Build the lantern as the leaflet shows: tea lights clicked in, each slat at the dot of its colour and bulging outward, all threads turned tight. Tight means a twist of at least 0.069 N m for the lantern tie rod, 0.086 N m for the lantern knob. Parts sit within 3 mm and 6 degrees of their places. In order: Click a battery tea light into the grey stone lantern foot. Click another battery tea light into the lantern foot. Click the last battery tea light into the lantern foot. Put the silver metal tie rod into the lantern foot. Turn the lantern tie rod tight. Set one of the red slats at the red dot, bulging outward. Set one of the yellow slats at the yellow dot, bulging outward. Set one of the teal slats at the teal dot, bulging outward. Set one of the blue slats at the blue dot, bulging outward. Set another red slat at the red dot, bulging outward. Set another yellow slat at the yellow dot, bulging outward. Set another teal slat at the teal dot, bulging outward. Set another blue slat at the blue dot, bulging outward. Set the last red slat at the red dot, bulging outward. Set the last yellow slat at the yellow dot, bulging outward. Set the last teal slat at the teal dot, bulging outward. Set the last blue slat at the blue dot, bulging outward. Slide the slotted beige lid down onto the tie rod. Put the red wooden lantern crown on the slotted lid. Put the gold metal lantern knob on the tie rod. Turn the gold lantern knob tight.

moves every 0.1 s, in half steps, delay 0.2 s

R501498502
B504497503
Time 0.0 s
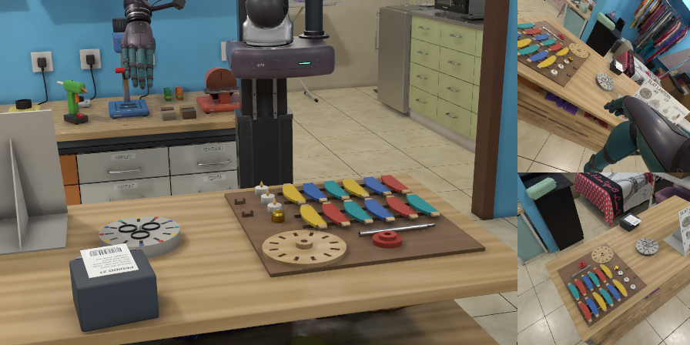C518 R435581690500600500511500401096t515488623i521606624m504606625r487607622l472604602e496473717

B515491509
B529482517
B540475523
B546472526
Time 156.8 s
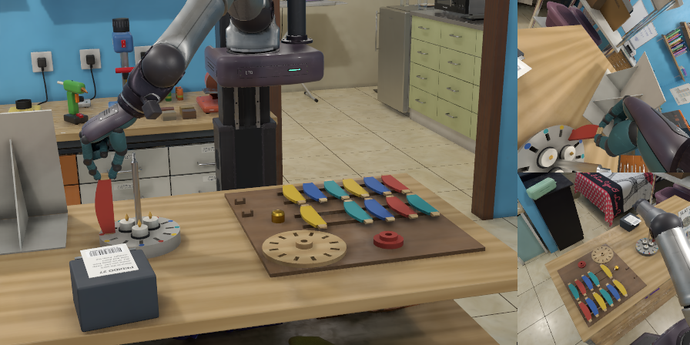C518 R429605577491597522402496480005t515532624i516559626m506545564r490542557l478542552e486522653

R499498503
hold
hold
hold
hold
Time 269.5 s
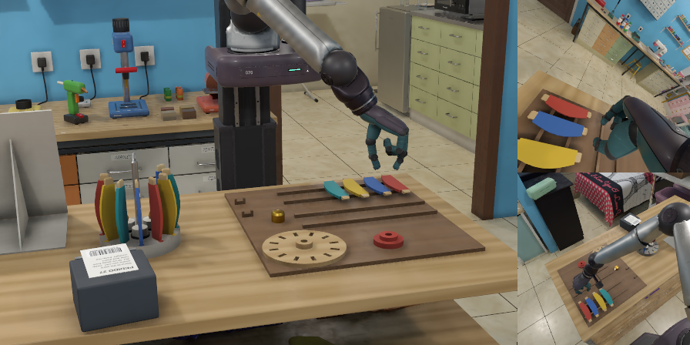C518 R575621630498600500600502509015t515526624i515567626m506543574r490540566l478539559e485516655

R529520512
hold
hold
hold
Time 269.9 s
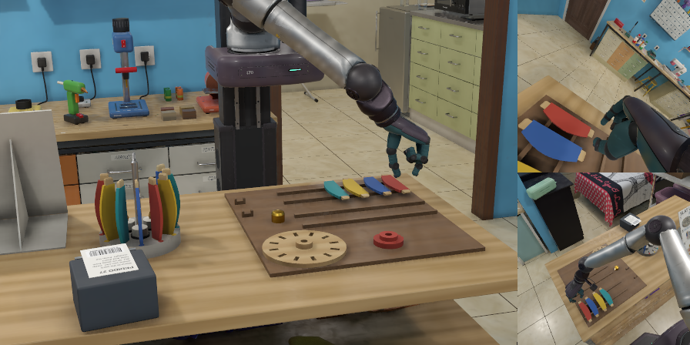C518 R582625633499600502597500523015t515526624i515567626m506543574r490540566l478539559e490524652

R499526503
R499550503
R499564503
R499556503
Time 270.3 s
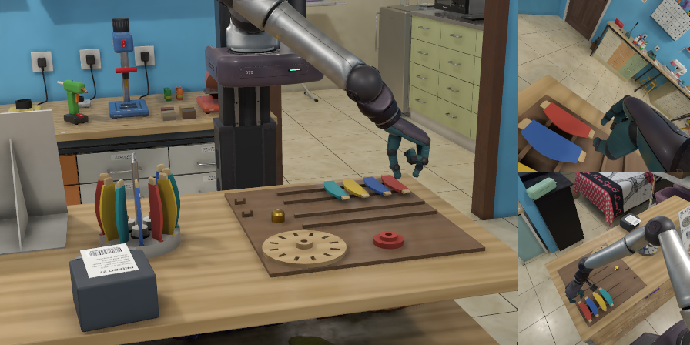C518 R582628633499600502597500523015t515526624i515567626m506543574r490540566l478539559e490526651

R499534503
R498516501
hold
hold
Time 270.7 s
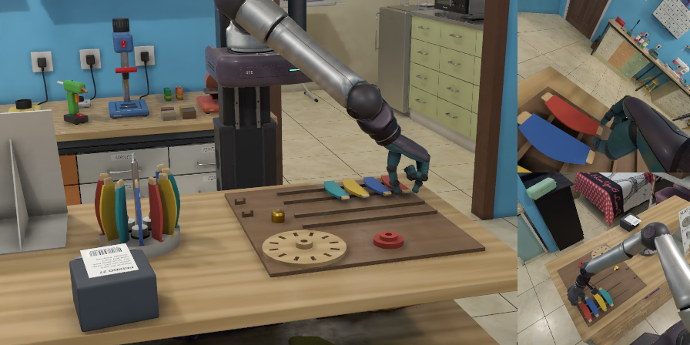C518 R583636633499600502597500523015t515526624i515567626m506543574r490540566l478539559e491531650

hold
Rt500505500i501493500
hold
Rt500505500i501493500
Rt500505500i501493500
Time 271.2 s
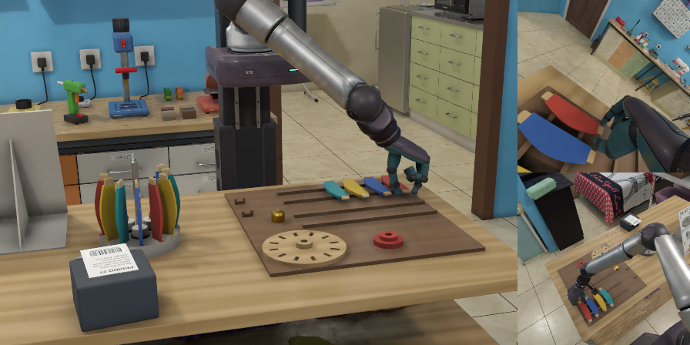C518 R583636633499600502597500522009t515529625i516563626m506543574r490540566l478539559e491532650

Rt500505500i501494500
Rt500502499i500496498
R499496503t500503499i500496498m500500498r500500499l501500499
R499484503m500500497r500500498l501500498
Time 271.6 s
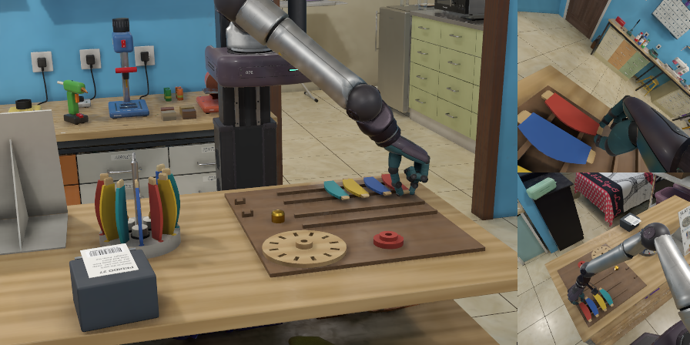C518 R583636633499600502597500522005t515531625i516559627m506543574r490540566l478539559e491532650

R499464503i500497499r500500497
R498430501m500500498
R497398502
R498366501
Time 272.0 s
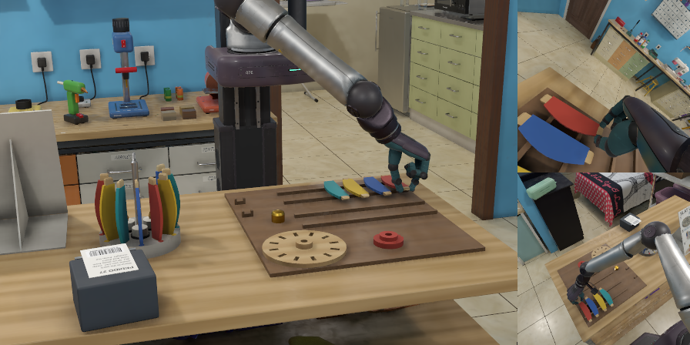C518 R583632633499600502597500523006t515531625i516559626m506544571r490540563l479539557e491528651

R498350504
R499356503
R497376502
R498418501
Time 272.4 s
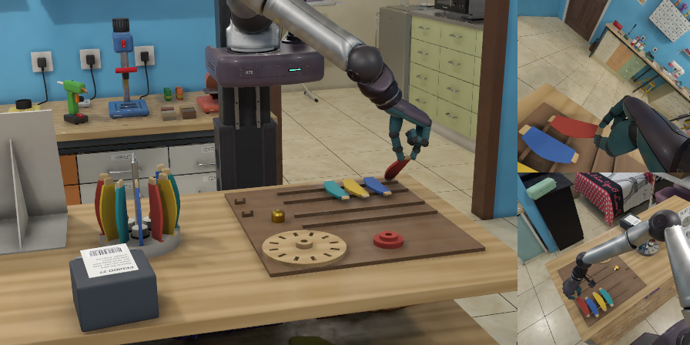C518 R583610633499600502597500522006t515531625i516558626m506544571r490540563l479539557e488514656

hold
R499484503
hold
hold
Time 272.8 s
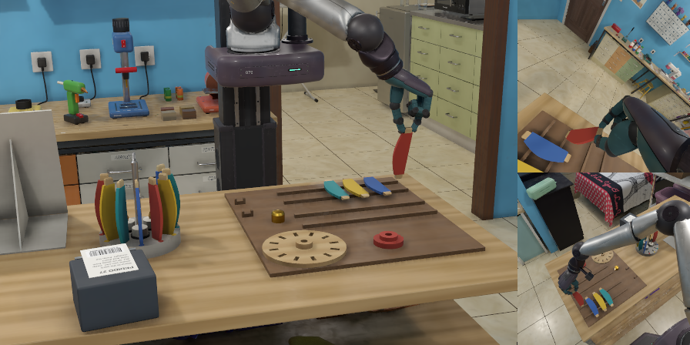C518 R583600633499600502597500523005t515531625i516558625m506544571r490540563l479539557e487508658

hold
R467492497499512498500t501507498i501495499m500500498r500501498l500501499
R435486491497526499500t501508497i501494498m500500497l500500498
R391482484494546499500t501509498i501492498m500500497r500500497l500500498
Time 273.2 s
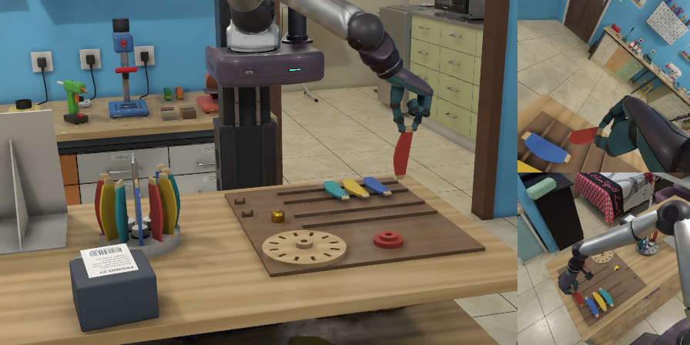C518 R583600633499600502597500522005t515531625i516558625m506544571r490540563l479539557e487508658

R363484482490560499500m500500497r500500497l500500498
R347486478488570500500m500500497l500501498
R341488477489574502500l500501498
R339490477488574503500m500500498r499501498
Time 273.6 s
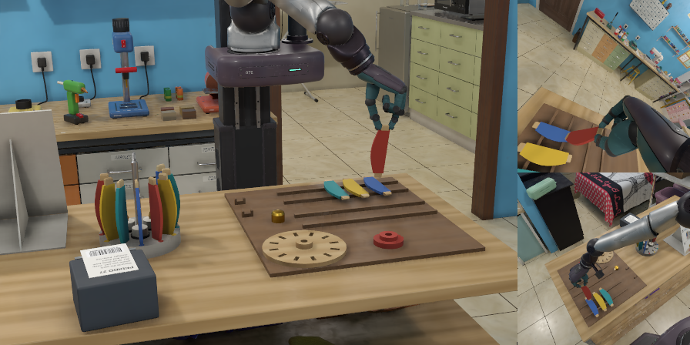C518 R564597629500600498600500493004t515532625i516558626m507544567r490541559l479540554e474496669

R340490478489574505500
R340490478490574506500
R341488477490576506500
R340488476491576508500
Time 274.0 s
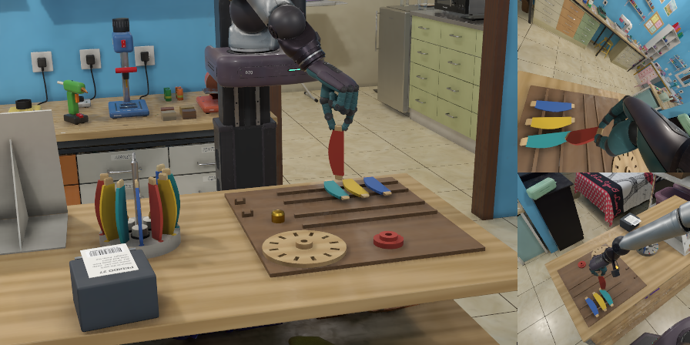C518 R541596625497600493591500458004t515532625i516558626m507544565r490542558l478541553e468487680

R342488474491576508500
R342488474492574510500
R342488474493574511500
R342488474494574513500
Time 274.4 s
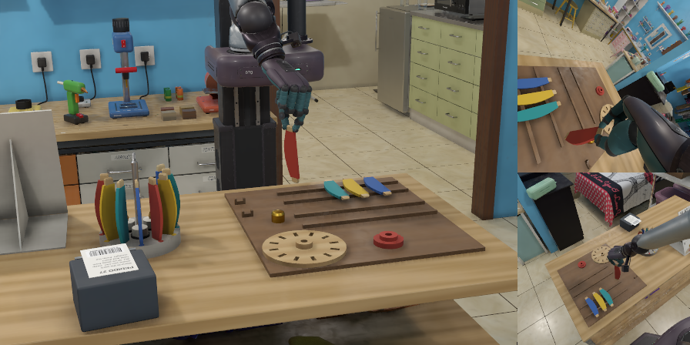C518 R513594620489599491562500422004t515532625i516558626m507544565r490542558l478541553e473474694

R342488474496576512500
R344486473496576512500
R343486472497576514500
R342488467500574514500
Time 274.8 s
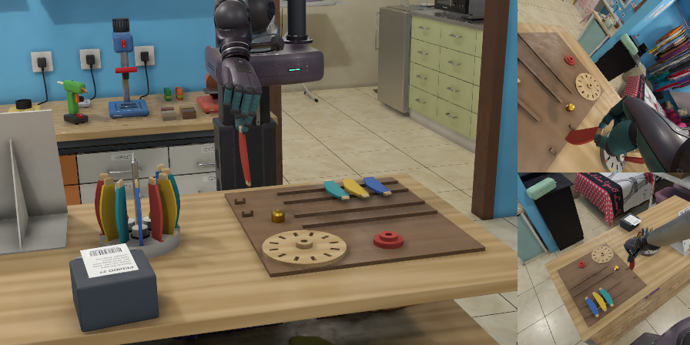C518 R490593616482598495530501405004t515532625i516558626m507544565r490542558l478541553e482470696

R343492462500574514500
R350500443501568513500
R365510425500558512500
R397520411501538509500
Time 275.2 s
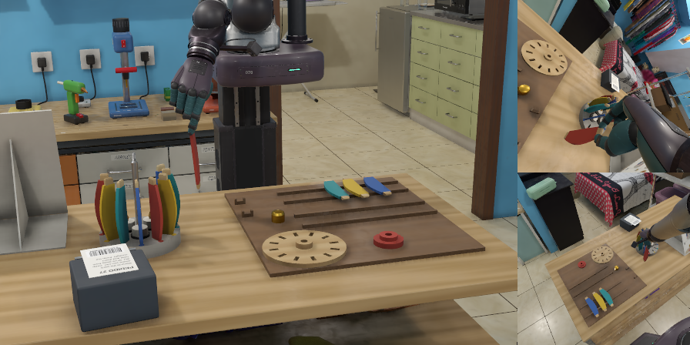C518 R465592611475597504489501401004t515532625i516558626m507544565r490542558l478541553e498472690

R431528413
R463524438
R486516466
hold
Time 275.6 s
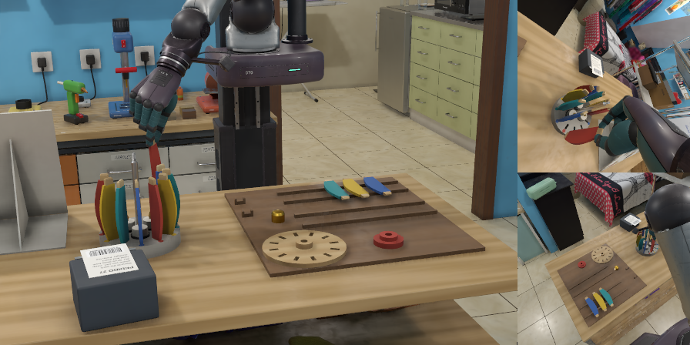C518 R448596597473596510468501405004t515532625i516559626m507544565r490542558l478541553e508487672

hold
R500500500498500501500
hold
hold
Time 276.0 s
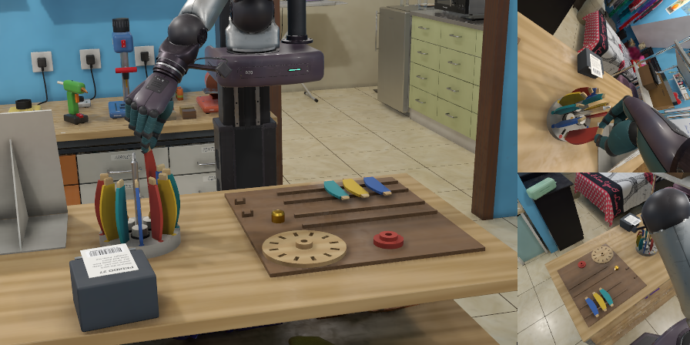C518 R448597595472596510468500405004t515532625i516559626m507544565r490542558l478541553e508488671

hold
R502514499497498502500
R505526497493496504500
R505528497493496504500
R502518499495498503500
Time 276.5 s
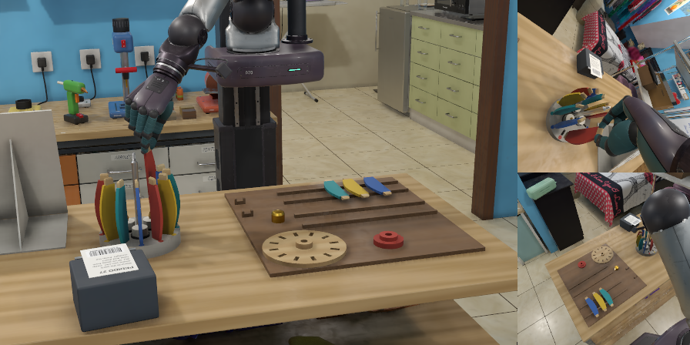C518 R448598595472595509468499405004t515532625i516559626m507544565r490542558l478541553e508489670

hold
hold
hold
hold
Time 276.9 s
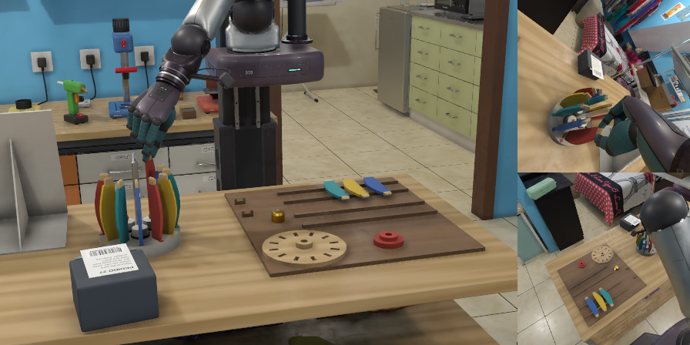C518 R448601594470595506469496405004t515532625i516559626m507544565r490542558l478541553e507490669

R501500502
R501502502
R501506502498502501500
R501508502
R499510503
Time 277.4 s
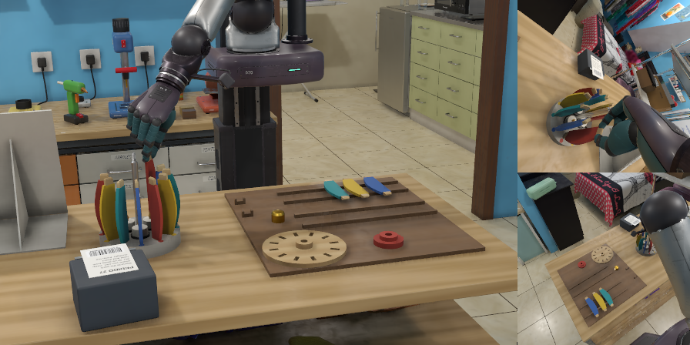C518 R448601594470595506469496405004t515532625i516559626m507544565r490542558l478541553e508491669

R499512503
R499514503
R499514503t500508497r500501499l500500499
R499514503
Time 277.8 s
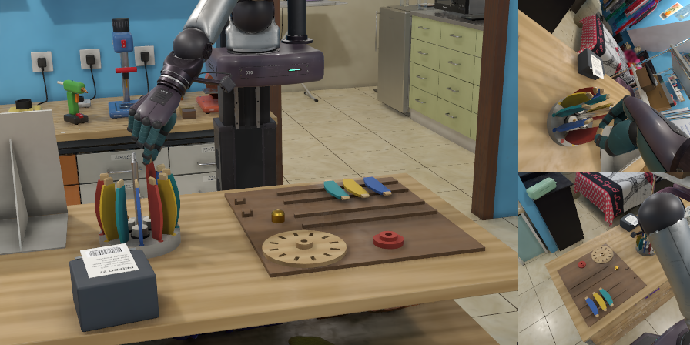C518 R448603594469595505469495405004t515532625i516559626m507544565r490542558l478541553e508492668

R499514503
hold
hold
R499498503
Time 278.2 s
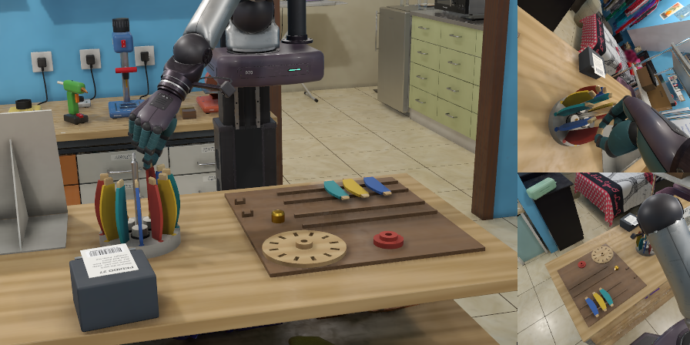C518 R448605594469595505469495405004t515532624i516558626m507544565r490542557l478541552e508493667

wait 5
Rt501505499i501495498
R500498500t500501500i500499500
Rt500498500i500502500
Rt500497500i500504500
Rt500494500i499509500m500500501r500500501l500500501
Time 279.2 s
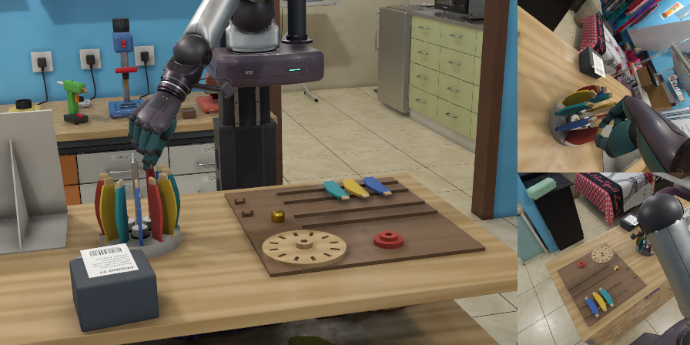C518 R448605594469595505469495405005t515531624i516559626m507544565r490542557l478541552e508493667

Rt500493500i499508499m500498503r500500503l501499504
Rt500498500m500497504r500499504l501499503
Ri500501500m500500507l500500502
Rr500498504l501498503
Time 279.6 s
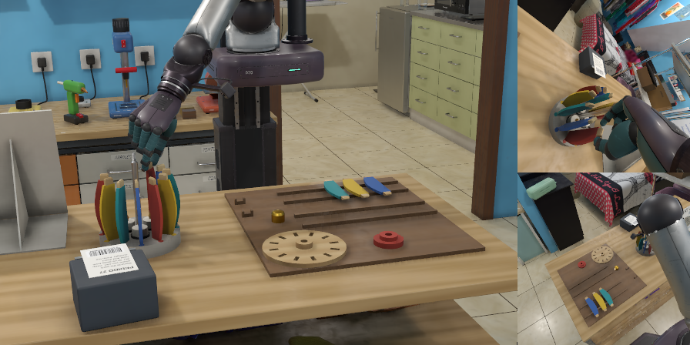C518 R448605594469595505469495405015t514525624i515567625m507543567r490542559l478540554e508493667

Ri500499500r500498504
R499498503m499500502l501499503
R499496503m499500502r500500502
R505488504501496497500r500500502
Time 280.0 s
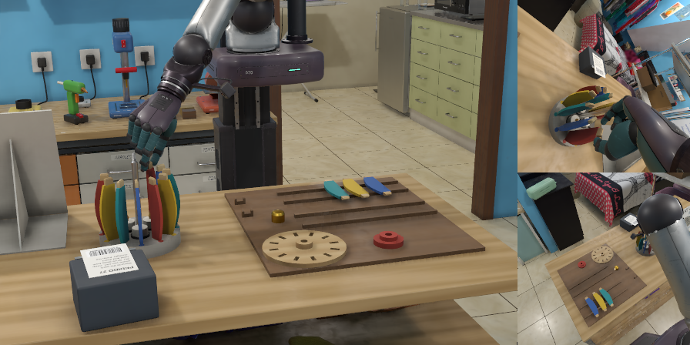C518 R448605594469595505469495405015t515526624i515568626m507543573r490540563l479538557e508493667

R523470509502490496500l500501501
R546458516504478495500r500500501
R582470529506460491500
R611492537511444488500
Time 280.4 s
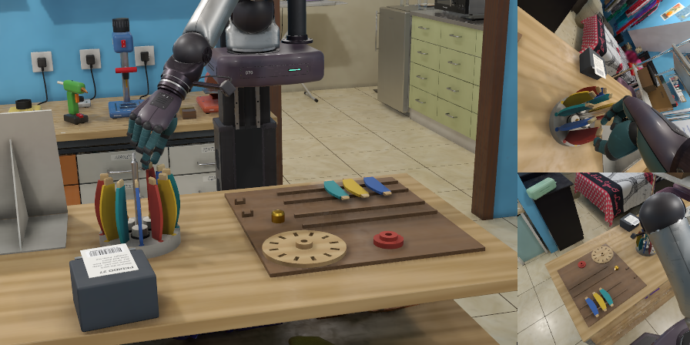C518 R450603594470595505471496404014t515526624i515568625m506543574r490540566l479539559e506489670

R630512541516432488500
R636520539519428488500
R641524539519424488500
R642526541520424490500
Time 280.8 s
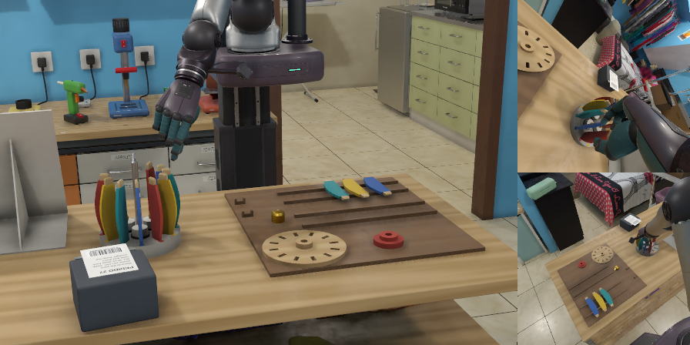C518 R464601599474596503495502400014t515526624i515568625m506543574r490540566l479539559e496482677

R642526541518424491500
R641528543516424492500
R641528543514422491500
R639530545510422489500
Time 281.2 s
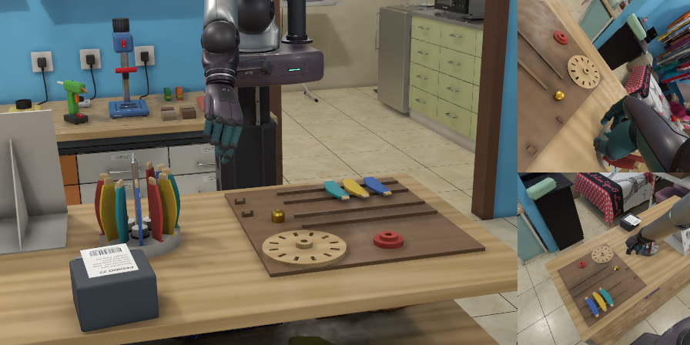C518 R486606606477597504536512407014t515526624i515568625m506543574r490540566l479539559e484480681

R639530545508422486500
R638530543506422484500
R638530543505420482500
R638530543504420481500
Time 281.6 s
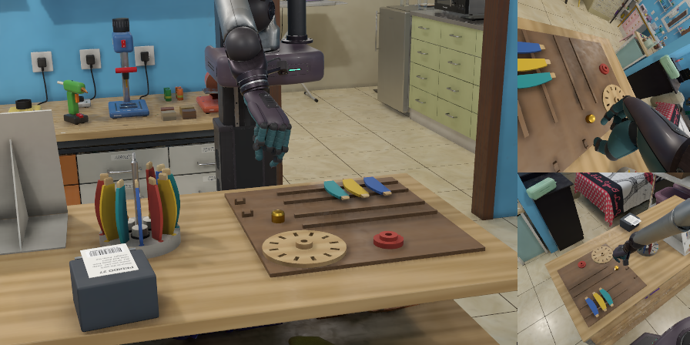C518 R511611613481598500575515435014t515526624i515568625m506543574r490540566l479539559e472488677

R638530543506420480500
R638530543508422479500e484604437
R637532541510422482500
R632536540512426485500
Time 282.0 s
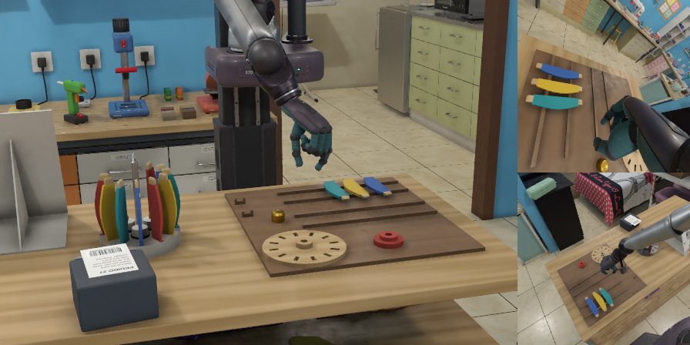C518 R533616620491600497596508474014t515526624i515568625m506543574r490540566l479539559e465503668

R614544534511436491500
R589544529507452493500
R555534520505472497500
hold
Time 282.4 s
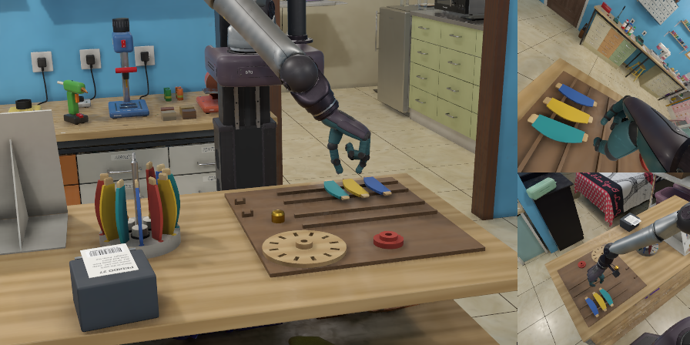C518 R554622626498600501599502514014t515526624i515568625m506543574r490540566l479539559e472517658

hold
hold
hold
R500524500
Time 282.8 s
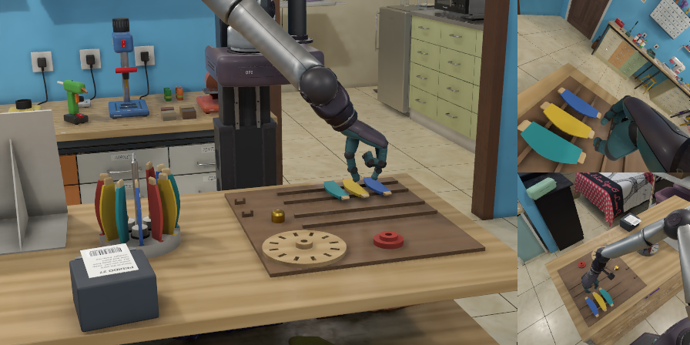C518 R559625628499600503598501522014t515526624i515568625m506543574r490540566l479539559e475521656

R500550500
R500562500
R498556501
R498536501
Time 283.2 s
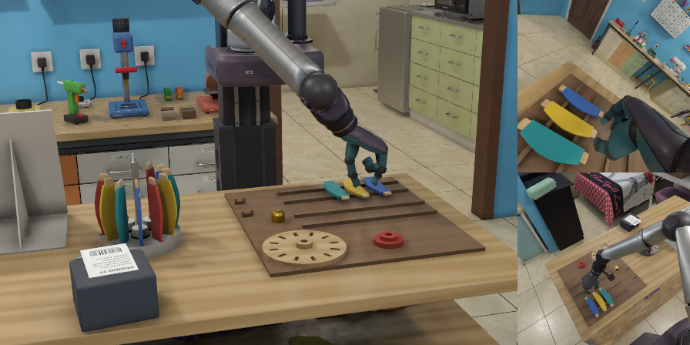C518 R559631628499600503598500522014t515526624i515568625m506543574r490540566l479539559e475525654

hold
hold
hold
hold
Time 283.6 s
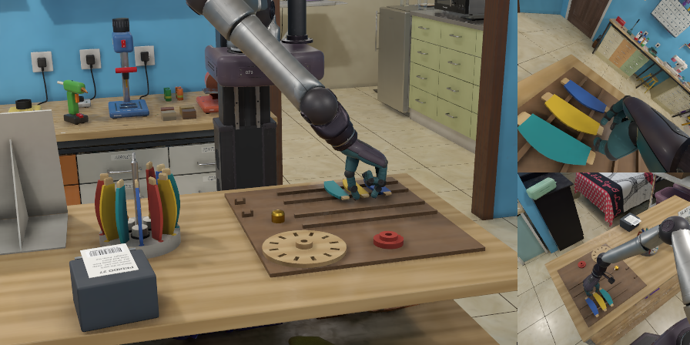C518 R559636628499600503598500522014t515526624i515568625m506543574r490540566l479539559e476529653

Rt500504500i500495500
hold
Rt500504500i500495500
Rt500504500i500495500
Ri500495500
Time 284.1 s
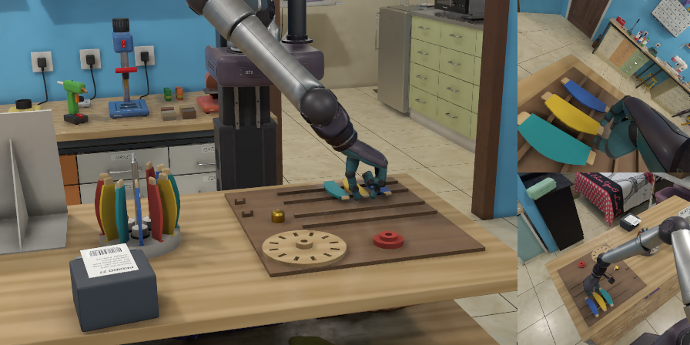C518 R559636628499600503598500522009t515529624i515564625m506543574r490540566l479539559e476529653

Rt500504500i500495500
Rt500501499i500498499
Rt501502499i501497499m500500498r500501498l500500499
R499496503m500500497l500500498
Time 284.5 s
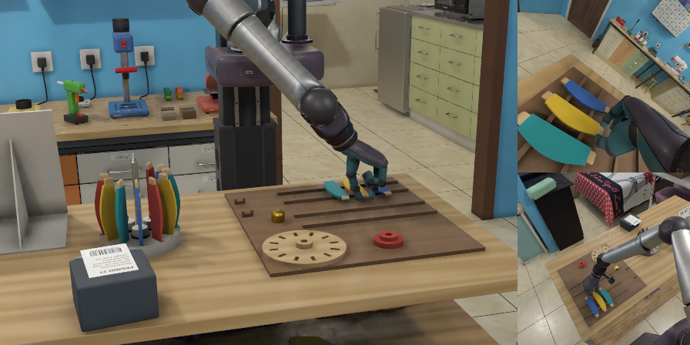C518 R559636628499600503598500522005t515532624i515560626m506543574r490540566l479539559e476529653

R499482503t500504499r500500497
R499462503m500500498r500500498
R498430501
R498398501
